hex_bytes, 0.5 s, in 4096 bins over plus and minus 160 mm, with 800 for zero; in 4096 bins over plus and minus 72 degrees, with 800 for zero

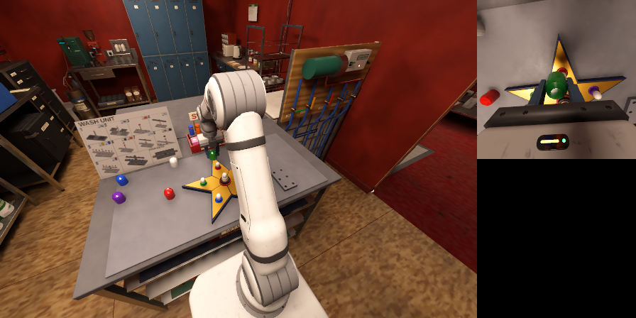R -129 525 604, 0 100 1, 92 0 39, 40. Base. Camera 1529, 0 68 74, 100 0 0

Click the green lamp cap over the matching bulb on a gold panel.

4D84C2801800800800BB5800800800
